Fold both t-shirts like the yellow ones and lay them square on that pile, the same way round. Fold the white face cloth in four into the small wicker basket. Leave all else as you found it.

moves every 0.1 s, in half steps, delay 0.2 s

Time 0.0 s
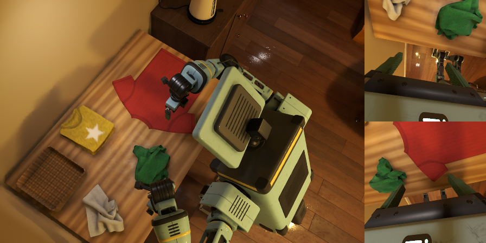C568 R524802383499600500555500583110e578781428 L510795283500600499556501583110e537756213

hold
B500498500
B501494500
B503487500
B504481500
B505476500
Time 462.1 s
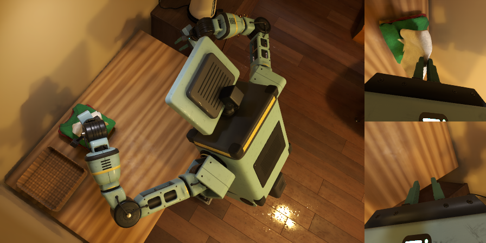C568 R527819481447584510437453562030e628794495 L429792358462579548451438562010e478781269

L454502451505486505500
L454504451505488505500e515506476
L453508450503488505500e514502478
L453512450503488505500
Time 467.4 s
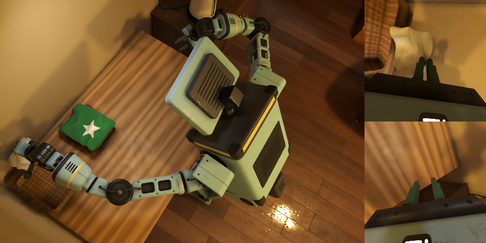C568 R527819481447584510437453562030e628795495 L361809330427564524439424520009e471787288

L507528495499504496500
L509528496499506496500
L505516495
L502506498
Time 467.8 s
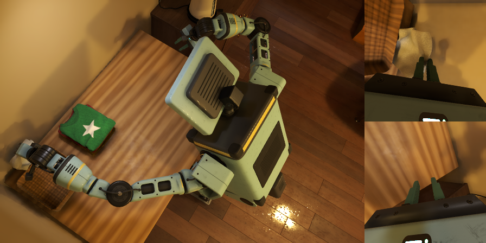C568 R527819481447584510437453562030e628795495 L362814329429566525438425522009e471789287

hold
hold
hold
hold
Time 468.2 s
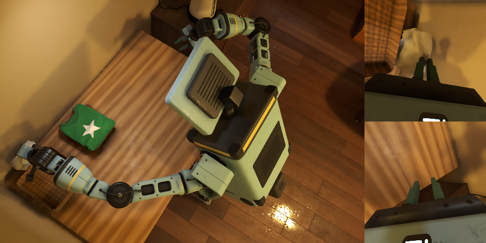C568 R527819481447584510437453562030e628795495 L363816329430567526437426523009e471790286

hold
hold
hold
hold
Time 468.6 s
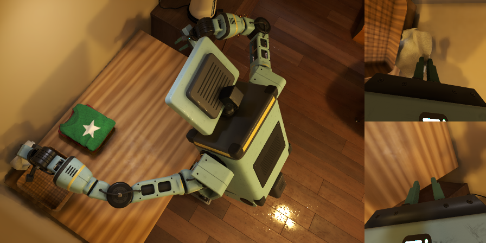C568 R527819481447584510437453562030e628795495 L363816329430567526437426523009e471790286

hold
hold
L500496500
L500492502
L498486502498502498500
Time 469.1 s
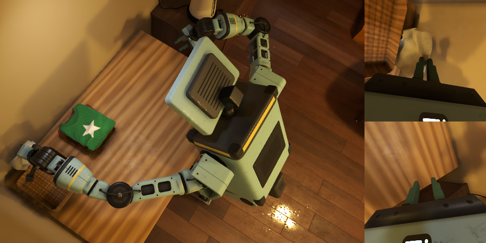C568 R527819481447584510437453562030e628795495 L363816329430567526437426523009e471790286

L498482502499502496500
L498480502
L500478502498500498500
L498476502498502498500
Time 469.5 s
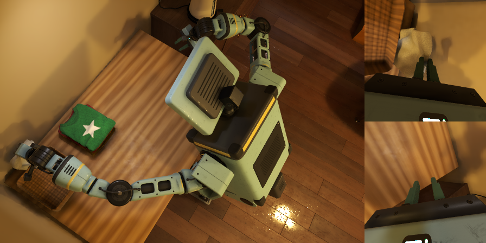C568 R527819481447584510437453562030e628795495 L362813329432568526436427524009e471789289

L498476502499502496500
L496478501499502496500
L498478502
L498480502498500498500
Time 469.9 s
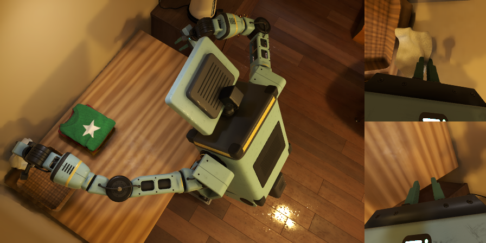C568 R527819481447584510437453562030e628795495 L362808329433570526435428525009e470786293

L498482500498500498500
L500486502498502498500
L500490500
hold
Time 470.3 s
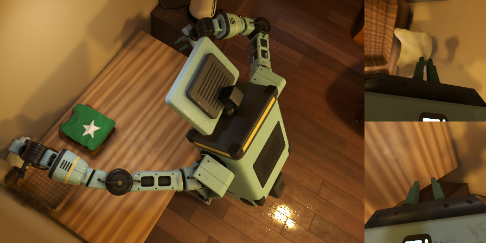C568 R527819481447584510437453562030e628795495 L361804330435571526434430526009e470783298

hold
hold
hold
hold
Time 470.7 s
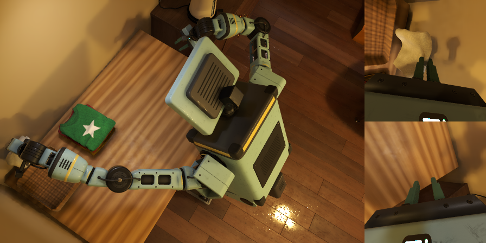C568 R527819481447584510437453562030e628795495 L361802330435572526434430527009e470782300

hold
L500500500500500498500
hold
hold
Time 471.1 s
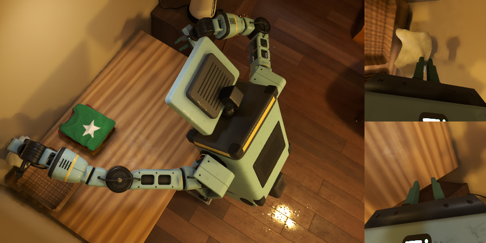C568 R527819481447584510437453562030e628795495 L361802330435572526434430527009e470782300

hold
hold
hold
hold
